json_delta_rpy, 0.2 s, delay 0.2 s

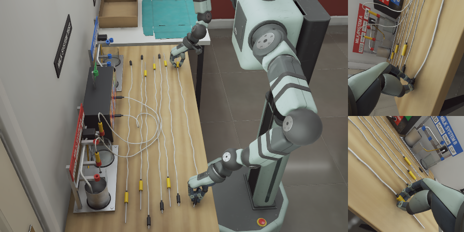R 311 -355 12, 0 -2 -100, 100 -5 0, 8, tips 13 28 104, 20 49 105, 5 48 106, -8 36 47. L 307 423 13, 9 32 -94, -97 23 -2, 0, tips 11 -32 104, 14 -50 106, 5 -37 54, -9 -32 49. Base. Camera 437 1113 1039, -6 -73 -68, -100 7 1

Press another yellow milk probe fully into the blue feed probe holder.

{"right": {"position": {"x": 14.1, "y": 5.4, "z": 41.5}, "rotation": {"roll": 3.5, "pitch": -1.9, "yaw": -2.4}, "grip": 0.00}, "left": {"position": {"x": 11.8, "y": -7.5, "z": 35.9}, "rotation": {"roll": 0.0, "pitch": 0.0, "yaw": -3.2}}}
